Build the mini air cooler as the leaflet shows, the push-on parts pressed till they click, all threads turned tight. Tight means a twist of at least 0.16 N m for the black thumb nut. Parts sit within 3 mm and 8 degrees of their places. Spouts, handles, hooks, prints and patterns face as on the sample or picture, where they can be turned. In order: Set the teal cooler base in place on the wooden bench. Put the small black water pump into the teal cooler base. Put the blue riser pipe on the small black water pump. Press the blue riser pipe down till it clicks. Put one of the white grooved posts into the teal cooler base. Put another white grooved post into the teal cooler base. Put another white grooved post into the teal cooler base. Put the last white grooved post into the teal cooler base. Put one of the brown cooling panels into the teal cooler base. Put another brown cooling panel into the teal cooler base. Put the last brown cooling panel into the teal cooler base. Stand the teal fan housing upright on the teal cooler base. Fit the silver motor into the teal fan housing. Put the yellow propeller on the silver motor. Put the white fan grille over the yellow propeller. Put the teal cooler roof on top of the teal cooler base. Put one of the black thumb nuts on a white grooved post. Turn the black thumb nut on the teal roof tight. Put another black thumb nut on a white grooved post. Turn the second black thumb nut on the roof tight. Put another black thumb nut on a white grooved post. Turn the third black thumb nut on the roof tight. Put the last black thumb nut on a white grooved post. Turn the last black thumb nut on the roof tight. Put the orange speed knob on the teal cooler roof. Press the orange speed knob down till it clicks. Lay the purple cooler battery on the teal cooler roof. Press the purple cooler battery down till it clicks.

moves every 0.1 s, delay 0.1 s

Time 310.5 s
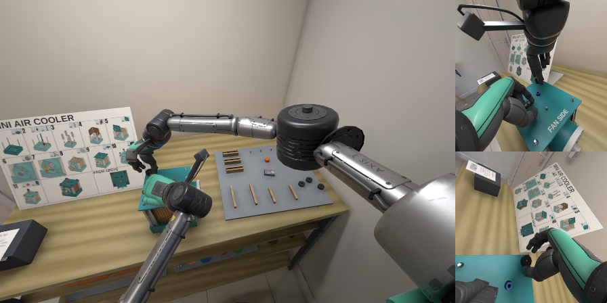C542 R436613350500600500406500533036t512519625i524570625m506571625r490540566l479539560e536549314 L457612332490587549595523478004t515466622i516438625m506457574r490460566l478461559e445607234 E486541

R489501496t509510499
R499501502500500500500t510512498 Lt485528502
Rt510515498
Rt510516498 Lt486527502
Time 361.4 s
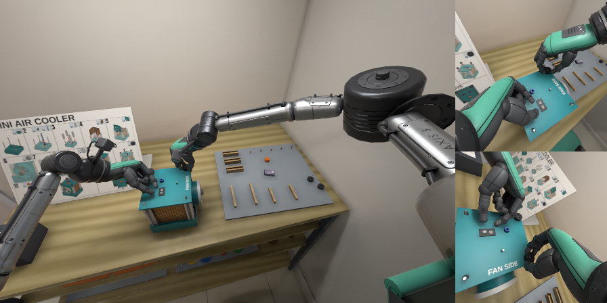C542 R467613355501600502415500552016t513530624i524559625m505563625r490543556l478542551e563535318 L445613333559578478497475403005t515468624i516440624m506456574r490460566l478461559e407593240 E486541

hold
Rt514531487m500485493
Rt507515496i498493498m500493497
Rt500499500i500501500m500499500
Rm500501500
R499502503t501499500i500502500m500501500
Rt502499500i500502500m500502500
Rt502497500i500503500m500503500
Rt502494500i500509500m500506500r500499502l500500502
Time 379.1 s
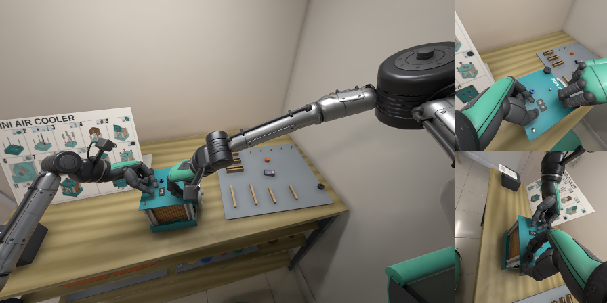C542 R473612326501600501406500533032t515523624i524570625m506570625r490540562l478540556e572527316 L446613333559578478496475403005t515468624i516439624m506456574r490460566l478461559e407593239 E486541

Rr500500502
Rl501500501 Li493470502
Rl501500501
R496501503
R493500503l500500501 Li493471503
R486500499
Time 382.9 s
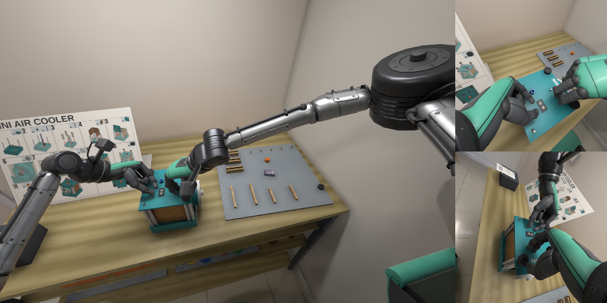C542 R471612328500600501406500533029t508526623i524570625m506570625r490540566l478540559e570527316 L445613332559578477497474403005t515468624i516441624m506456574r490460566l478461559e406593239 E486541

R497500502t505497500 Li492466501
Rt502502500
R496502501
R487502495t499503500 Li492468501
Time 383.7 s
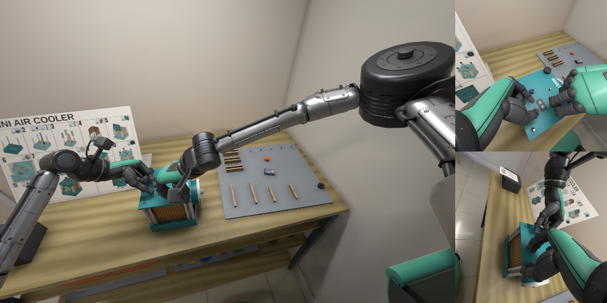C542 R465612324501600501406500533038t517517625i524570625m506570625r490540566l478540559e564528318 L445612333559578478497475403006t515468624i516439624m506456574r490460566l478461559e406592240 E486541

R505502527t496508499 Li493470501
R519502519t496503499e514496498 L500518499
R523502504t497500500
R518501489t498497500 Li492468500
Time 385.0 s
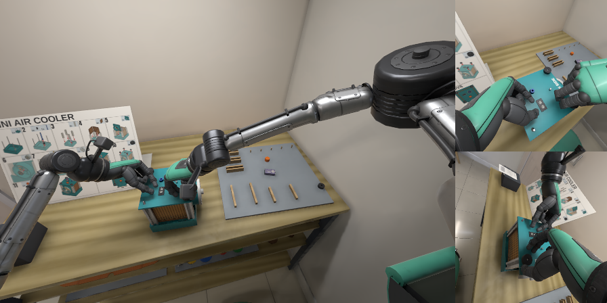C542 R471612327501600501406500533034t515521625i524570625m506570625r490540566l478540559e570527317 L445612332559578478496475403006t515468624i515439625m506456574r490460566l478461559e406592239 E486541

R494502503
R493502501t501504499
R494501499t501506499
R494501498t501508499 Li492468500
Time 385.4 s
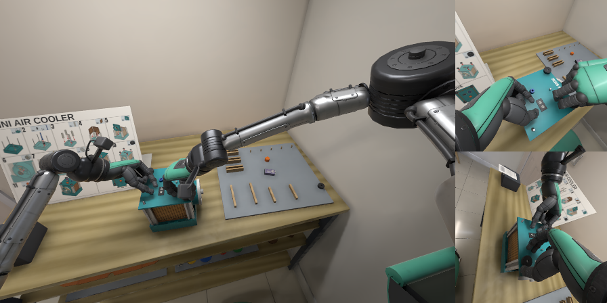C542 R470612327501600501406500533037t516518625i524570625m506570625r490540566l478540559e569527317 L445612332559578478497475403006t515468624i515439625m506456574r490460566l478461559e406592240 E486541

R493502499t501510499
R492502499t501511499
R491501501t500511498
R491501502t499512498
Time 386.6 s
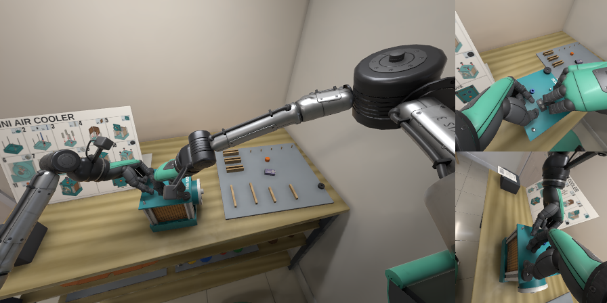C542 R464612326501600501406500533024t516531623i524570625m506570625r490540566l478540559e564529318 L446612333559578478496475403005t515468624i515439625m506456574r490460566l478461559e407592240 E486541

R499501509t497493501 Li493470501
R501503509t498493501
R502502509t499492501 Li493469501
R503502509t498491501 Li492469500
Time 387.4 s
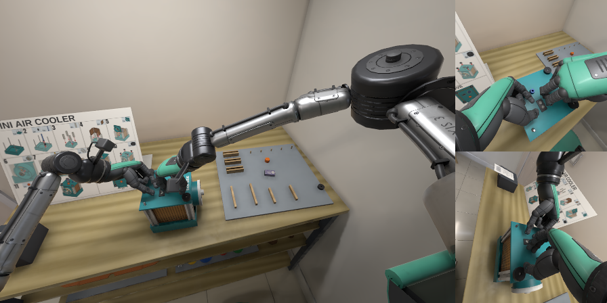C542 R464613331501600501406500533028t513527624i524570625m506570625r490540566l478540559e563528318 L446613333559577477496475403005t515468624i516439625m506456574r490460566l478461559e407593239 E486541

R506502502t501489501
R506502501t503490501
R506502500
R506502499t505494501
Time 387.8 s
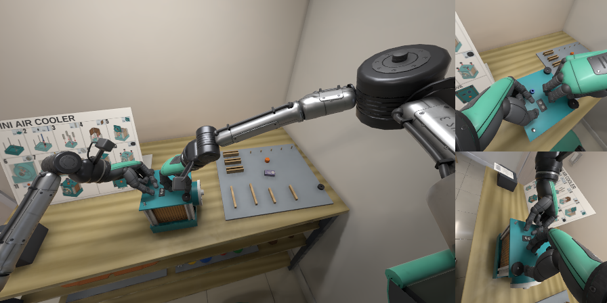C542 R467613332501600501406500533034t511521624i524570625m506570625r490540566l478540559e565528318 L446613333559577477496475403005t515468624i516439625m506456574r490460566l478461559e407593239 E486541

R505502498t505497501 Li492466500
R504502497t505499500
R503501496t505501500
R502501495t506502500
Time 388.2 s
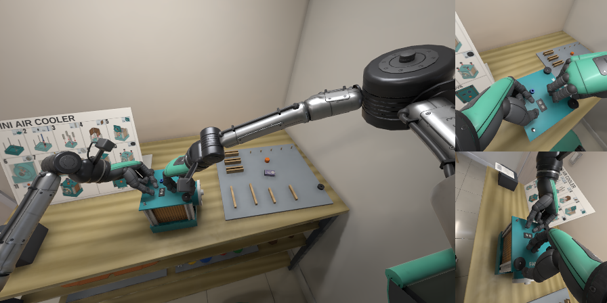C542 R469613331501600501406500533038t513517625i524570625m506570625r490540566l478540559e568528317 L445613333559578477496475403006t515468624i516439624m506456574r490460566l478461559e407593239 E486541

R501501495t506503500 Li492467501
R499501495t505504500
R498501495t505506500
R497501494t504507500 Li492468501
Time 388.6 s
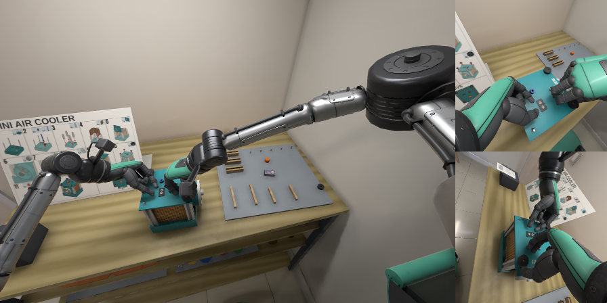C542 R470613329501600501406500533038t515517625i524570625m506570625r490540566l478540559e569529317 L445613333559578478497475403006t515468624i516439624m506456574r490460566l478461559e407593239 E486541

R496501495t504508500
R494500496t504509499
R493500496t504510499
R491501497t504511498 Li492469501
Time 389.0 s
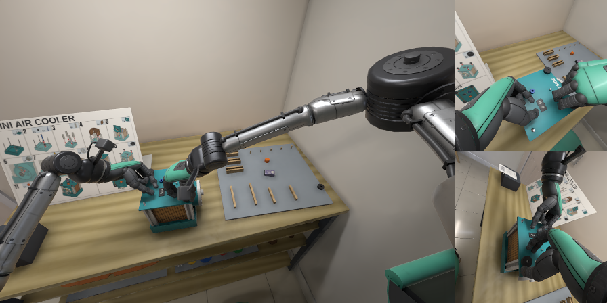C542 R470613327501600501406500533037t515518625i524570625m506570625r490540566l478540559e569529317 L445613333559578478497475403006t515468624i516439624m506456574r490460566l478461559e406593239 E486541

R490501497t504512498
R490500499t504513498
R499501503500500500500t505516498
Rt505518497 Li493470502
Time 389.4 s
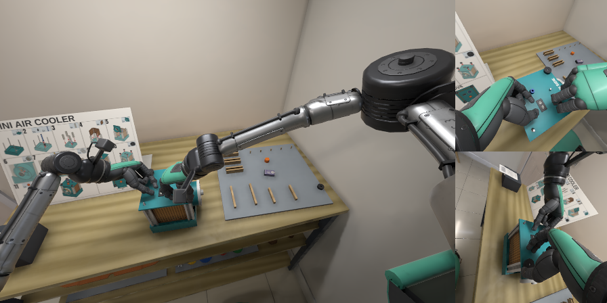C542 R468613325501600501406501533039t514516625i524570625m506570625r490540566l478540559e567529318 L445613333559578478497475403006t515468624i516439624m506456574r490460566l478461559e406593239 E486541

Rt504518497
Rt502516497
Rt502517497
Rt501517497 Li493471501
hold
R497500502499499500500t501518496
R498500502499497501500t501518496
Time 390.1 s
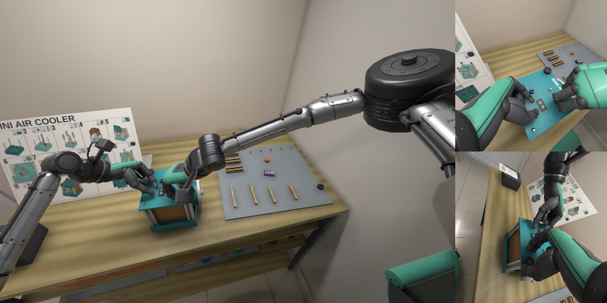C542 R469614326502600501406501533034t517521625i524570625m506570625r490540566l478540559e568529317 L445613333559578478497475403006t515468624i516439624m506456574r490460566l478461559e406593240 E486541

R499500502500494501500t500518496 Li493471502
R500500502500490501500 L500518498
R501500503500486500500 Li493472502
R501500505499484500500t499513497
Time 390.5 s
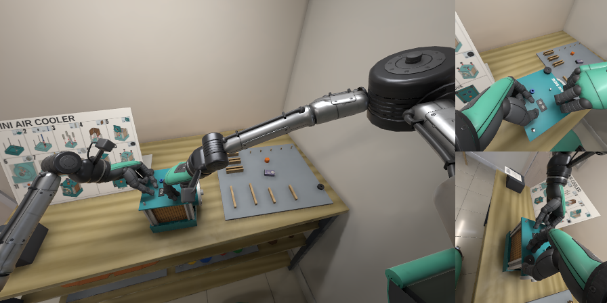C542 R471614325501600501403501526030t517526624i524570625m506570625r490540566l478540559e569528317 L445613333559578478497475403005t515468624i516439624m506456574r490460566l478461559e406593239 E486541

R500499506499484501500
R499499506499486501500t497509498e502503500
R499499506500489501500t496507498
R498499505500493500500t494505498
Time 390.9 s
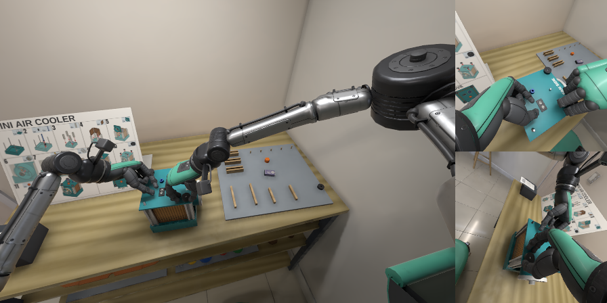C542 R472614325501600500400501508025t519530624i524570625m506570625r490540566l478540559e571528317 L445613333559578478497475403005t515468624i516439624m506456574r490460566l478461559e407593240 E486541

Rt493503498
Rt493501499
Rt492501499
Rt491500499
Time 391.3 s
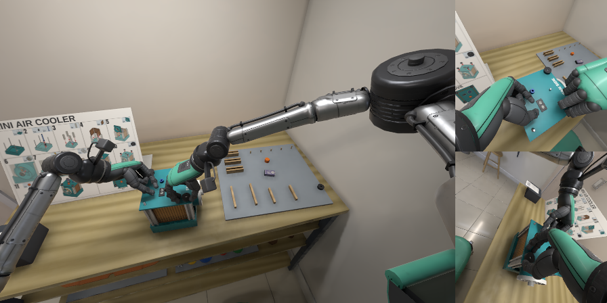C542 R473614326501600500400501500025t519530623i524570625m506570625r490540566l478540559e571529317 L445613333559578478497475403005t515468624i516439624m506456574r490460566l478461559e407593240 E486541

Rt492500500 Li493472502
R498500505t493499500
R497500506501499501500t496499500
Rt499499500
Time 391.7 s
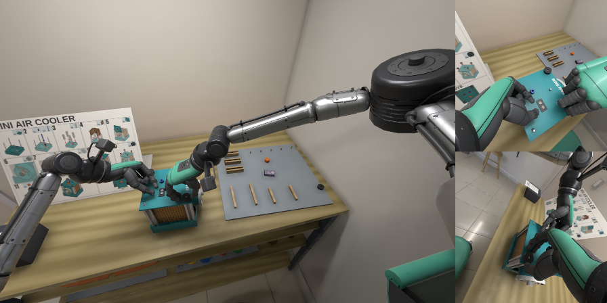C542 R472614326501600500400501500028t511527624i524570625m506570625r490540566l478540559e571529317 L445613333559578478497475403005t515468624i516440624m506456574r490460566l478461559e407593239 E486541

R498501504t501499500
Rt504498501
Rt505498501
R499501502t504498501 Li493471502
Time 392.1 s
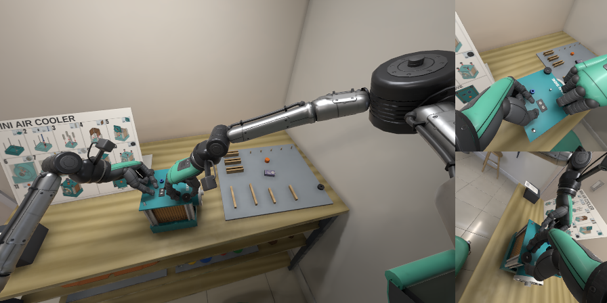C542 R472613327500600501400500499030t511525624i524570625m506570625r490540566l478540559e571530317 L445613333559578478497475403005t515468624i516440624m506456574r490460566l478461559e407593239 E486541

Rt502504500i500496500m500496500 Li493470502
Rt501505500i500495500m500495500
Rt500505500i500495500m500495500
Rt500499500i500495500m500495500
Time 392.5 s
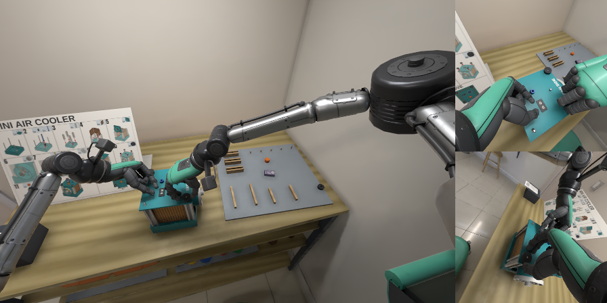C542 R472614327500600501400500499026t515526625i524567625m506567625r490540566l478540559e571530317 L445613333559578478497475403005t515468625i516440625m506456574r490460566l478461559e407593239 E486541

Rt500499500i500495500m500495500 Li493469501
Ri500495500m500495500
Ri500500499m500495500 Li492468501
Ri500501500m500495500
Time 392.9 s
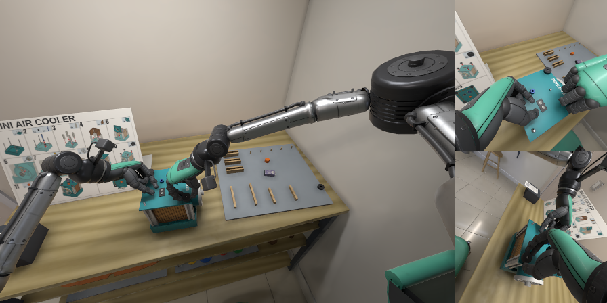C542 R472613327500600501400500499022t515525625i524562626m506561625r490540566l478540559e571530317 L445613333559578478497475403005t515468625i516440625m506456574r490460566l478461559e407593239 E486541

Rm500497500
Rt501511498i499494499m500497498r500500499
Rt502518495i499491497m499493496r500500497l501500498 Li492467501
Rt502521494i498490497m499491495 L500518498
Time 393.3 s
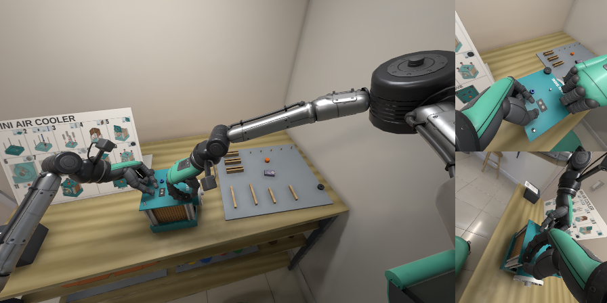C542 R472613327500600501400500499019t515526625i524562626m507559626r490540566l478540559e571530317 L445613333559578478497475403005t515468625i516440625m506456574r490460566l478461559e407593239 E486541

Rt502522493i498489496m499490495r500500497l501500497
Rt503522493i498488496r500500497
Rr500500497l501500498
Rr500500497l500500498 Li492466500
Rl500500498
Rr500501497l500500498
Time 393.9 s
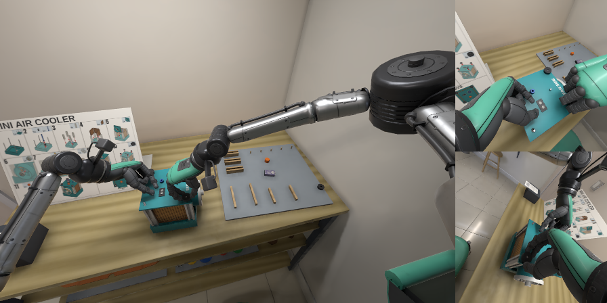C542 R472614327500600501400500499017t514528624i524562625m506558625r490540560l479540555e571530317 L445613333559578478497475403005t515468625i516440625m506456574r490460566l478461559e407593239 E486541

R499501502499504500500
R499501501499510500500r500501498l500501498
R499501500500514499500
R499502500500516499500t504522493m500490495r500501499
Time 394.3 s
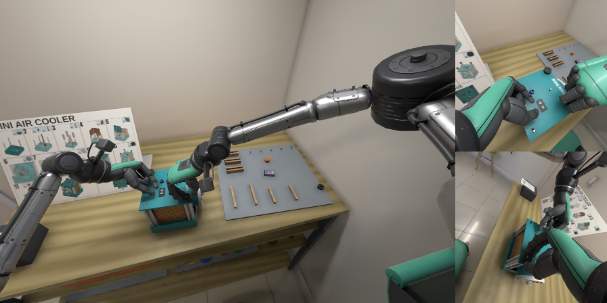C542 R472614327500600501400500508016t513528624i524562625m506558625r490541558l478540552e571528317 L445614333559578478497475403005t515468625i516440624m506456574r490460566l478461559e407593239 E486541

R500502500499520499500t506525491i498487495m500488494r500501499l500501499 Li492467501
R500502500499525499500t508529489i497486494m500486493
R500502500500529500500t509530488i497485494m499485492r499501499
R500502500500530500500t510529489m498484492
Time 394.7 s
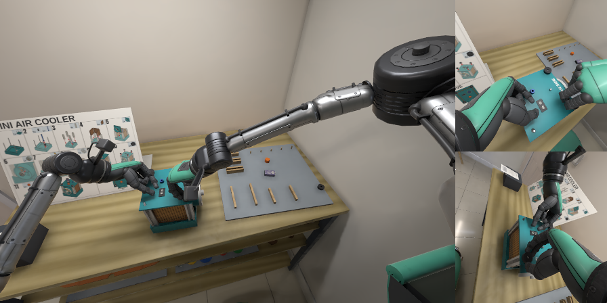C542 R473614326501600501407501536016t510529624i524561625m507559625r490542556l478542551e570526316 L446614333559577477496475403005t515468625i516440624m506456574r490460566l478461559e407593239 E486541

R500501501500525500500t511529489r500501499e498513502 Li492467502
R499501501500518500500t512529489 Le501502497
R499501502500513499500 Li492468502
R499501503500498500500 Le501502497
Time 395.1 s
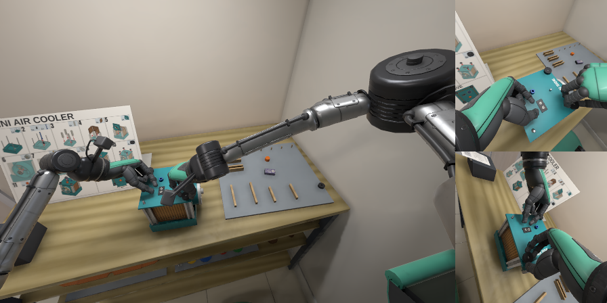C542 R473613326500600501422499562015t509530623i525561625m504558625r490543556l478542551e570530317 L446612333559577477496475403005t515468625i516440625m506456574r490460566l478461559e407593240 E486541

R499503503500494500500t513529488i496484494
Li492467500
Li492466500
R498502502
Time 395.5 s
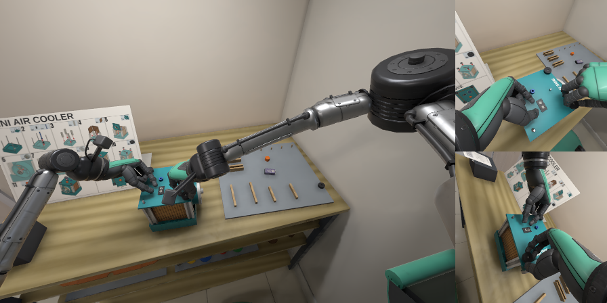C542 R473612326500600502420499559015t510529624i523561625m504557624r490543556l478542551e570529317 L445611333559578478497475403005t515468625i516440625m506456574r490460566l478461559e406592240 E486541

Rt513530489m502487494 Li492466501
R498502501499506500500
R498502501499512499500
R498502499499515499500
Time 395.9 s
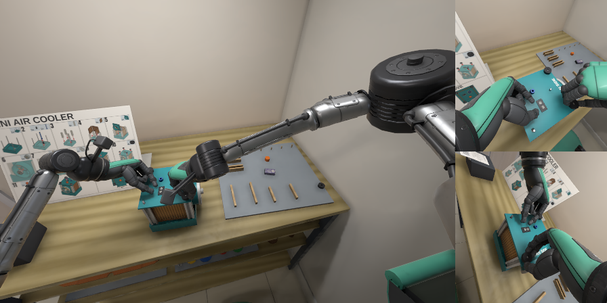C543 R473612327500600501422499563016t512528624i523561625m507558625r490543556l478542551e570530317 L445612332559578478497475403005t515468625i516440625m506456574r490460566l478461559e406592239 E486541

R498502499499515499500
R498502500499511500500
R498502500t513531488m498485492
hold
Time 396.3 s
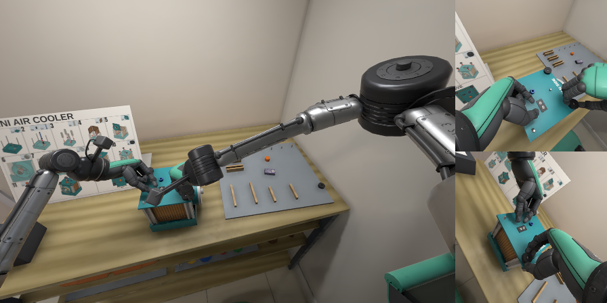C543 R473612327501600501434500575016t511529624i523560625m508558625r490543556l478542551e568532317 L445612332559578478497475403005t515468625i516440625m506456574r490460566l478461559e406592239 E486541

hold
R499501502500500500500t515531488
hold
hold
hold
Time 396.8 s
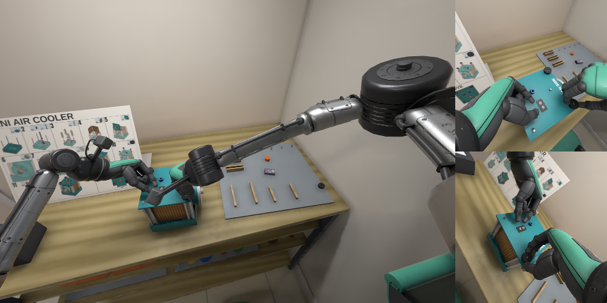C543 R473612327501600501434499575016t512528624i523561625m508558625r490543556l478542551e568532317 L445612332559578478497475403005t515468625i516440625m506456574r490460566l478461559e406592239 E486541

R499501502500500500500
Rt515531487m497484491
hold
hold
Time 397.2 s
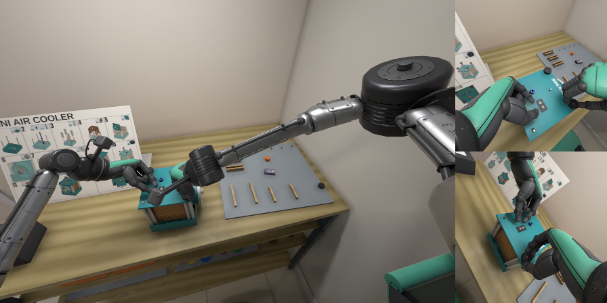C543 R473612327500600502433499574016t514528624i524561625m508558625r490543556l478542551e568532317 L445612332559578478496475403005t515468625i516440625m506456574r490460566l478461559e406592239 E486541

R498501502m498486492
Rt507518495i498490497m499492496
Rt500502500i500499500m500499500
Rt500499500i500501500m500501500 L500518498i492466500
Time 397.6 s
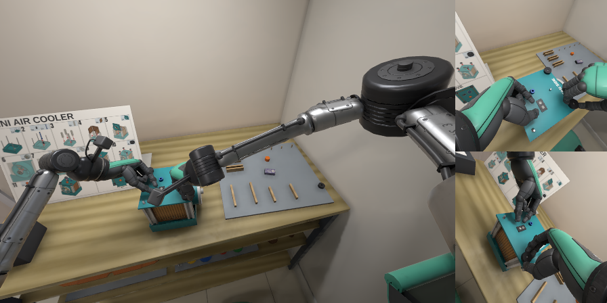C543 R473612327501600502433499574016t515528624i523561625m507557625r490543556l478542551e568532317 L445612332559578478497475403005t515468625i516440625m506456574r490460566l478461559e406592239 E486541

Rt501499500i500501500m500501500
Rt501499499i500502499m500502499
Rt501498500i500502500
Rt502494500i500507500m500511500r500499502l500499501
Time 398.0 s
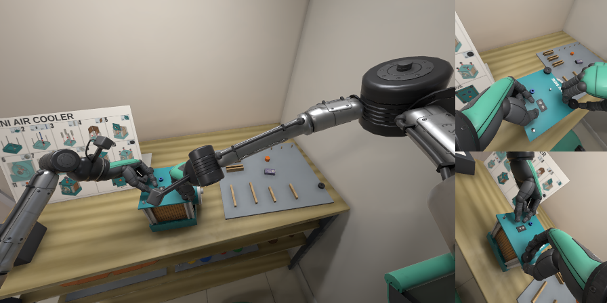C543 R473612327500600502434499575022t513525624i524564625m507560625r490543556l478542551e568532317 L446612332559578478496475403006t515468625i516439624m506456574r490460566l478461559e406592239 E486541

Rt501495500m500513500r500498506l501498505
Rt501499500m499508500r500499504l500499504 Li492467501
Rt500502500m499502500r500498504l500499503
R499499502m499499501r500499505l500500502 Li493468501
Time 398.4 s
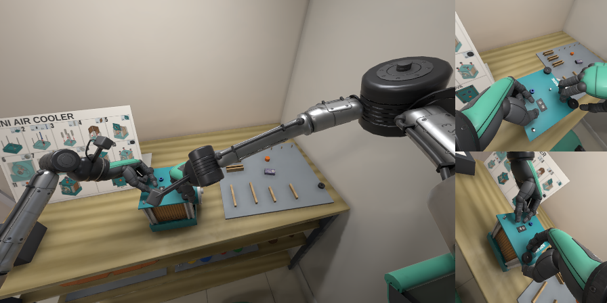C542 R473612327500600502434499575035t515521624i524570625m507572625r490541560l478540555e568532318 L446612332559578478496475403006t515468625i516439624m506456574r490460566l478461559e406592239 E486541

R498496501499501499500
R498492500498501499500l501500502 Li493469502
R498491501r500500502
R498492502l500500502
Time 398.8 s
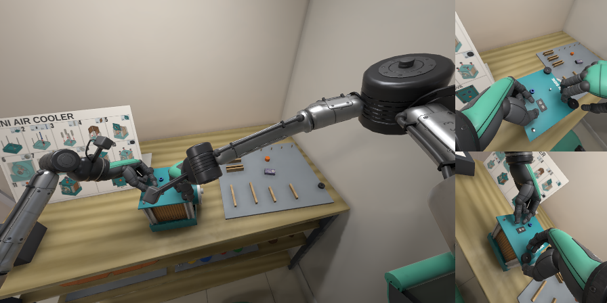C543 R473609326501600501434500575033t515523624i524570625m506571626r490540565l479540557e568531318 L446612332559578478496475403005t515468625i516439625m506456574r490460566l478461559e406592239 E486541

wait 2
Rl501499501
hold
Li493467501
R501500503500501500500 Li492467500
R503499505500503500500t500498500i500502500m500502500
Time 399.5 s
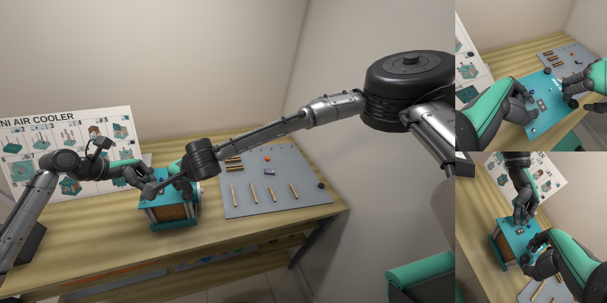C542 R472608326501600500434501575033t515523624i524570625m506571626r490540566l479539560e568530317 L445612333559578478496475403005t515468625i516440625m506456574r490460566l478461559e406592239 E486541

R508499509500506500500 Li492466500
R514500512500510500500
R522503516500514500500e513500497
R527507519500518500500e514501497
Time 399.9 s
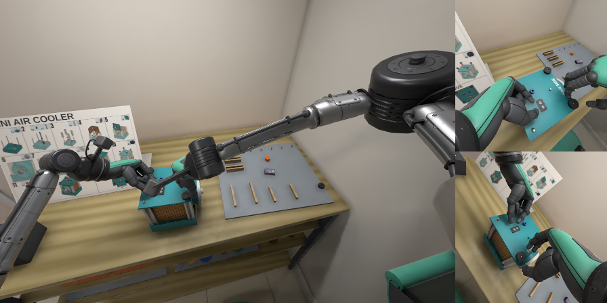C542 R476607328501600501440500580036t515521624i524572626m506573626r490540566l479539560e571530317 L446612332559578478496475403006t515468625i516439624m506456574r490460566l478461559e406592239 E486541

R530509521499520499500 Li492467501e501502497
R531511521499521499500
R531508522500521500500
R532511520500521500500
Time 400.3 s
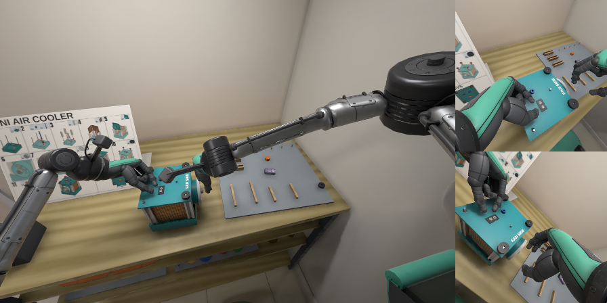C543 R488609335501600500463500593036t515521624i524572626m506573626r490540566l479539560e576530315 L446611332559578478496475403006t515468625i516439625m506456574r490460566l478461559e406592239 E486541

R531510521500520499500
R530510521500520499500
R530510521500521499500 Li493468501
R531509521500521500500e510504496
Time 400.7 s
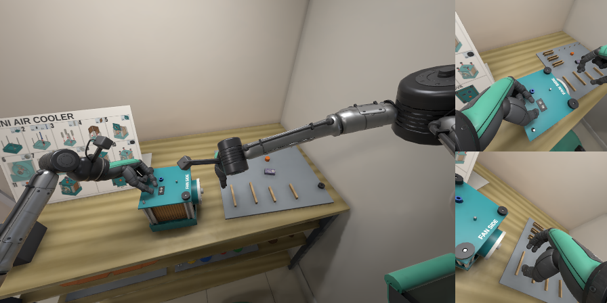C542 R499612342501600500488500599036t515521624i524572626m506573626r490540566l479539560e582534314 L445612332559578478496475403006t515468625i516439625m506456574r490460566l478461559e406592240 E486541

R531510521499521499500e508502497
R531510521499520499500e507502497
R530510521500520499500e507505497
R531509521500520500500e505506497
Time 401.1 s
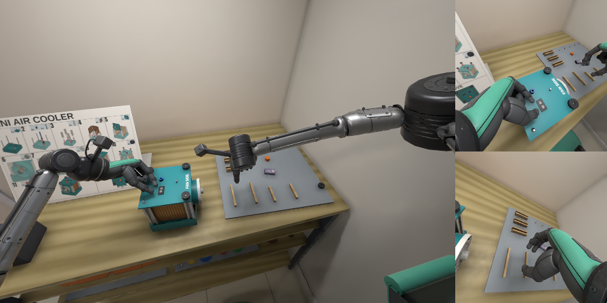C543 R513616350501600500520500598036t515521624i524572626m506573626r490540566l479539560e586535312 L446611332559578478496475403006t515468625i516439625m506456574r490460566l478461559e406592240 E486541

R531510521500521500500e506506497
R532510520500521500500e506504497 Li493469501
R532510516500521499500e504503498
R533509513500520499500
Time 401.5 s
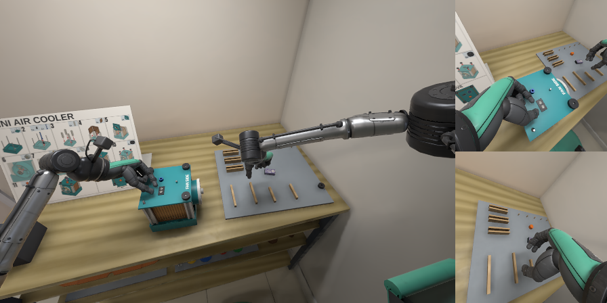C542 R526620357501600500547500588036t515521624i524572626m506573626r490540566l479539560e588537311 L446612332559578478496475403006t515468625i516439625m506456574r490460566l478461559e406592239 E486541

R533509509500520499500
R535509506500521500500 L500517498
R536510504500521500500
R536510503499521499500
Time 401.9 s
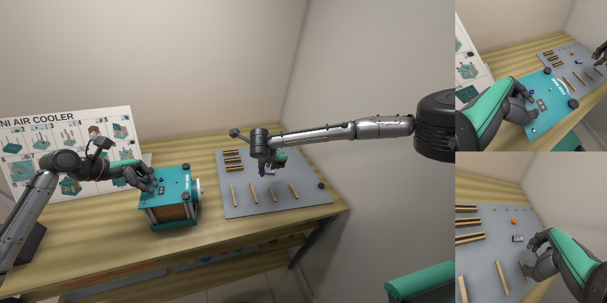C543 R540623360501600500570499571036t515521624i524572626m506573626r490540566l479539560e592539309 L446612332559578478496475403005t515468625i516439624m506456574r490460566l478461559e406592239 E486541

R536510502499520499500
R535509502500520500500e509502494 Li493469502
R536509502500520500500e509501494 Li493470502
R536509503500521499500e507502495
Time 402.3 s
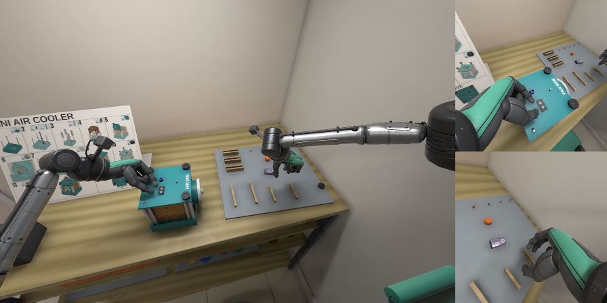C543 R555627360501600499587500549036t515521624i524572626m506573626r490540566l479539560e596541306 L446612332559578478497475403005t515468625i516440624m506456574r490460566l478461559e406592239 E486541

R536510503499521499500e506505495
R536509503499520500500e506505495 Li493469501
R536509503500520500500e506503495
R536510502500521499500
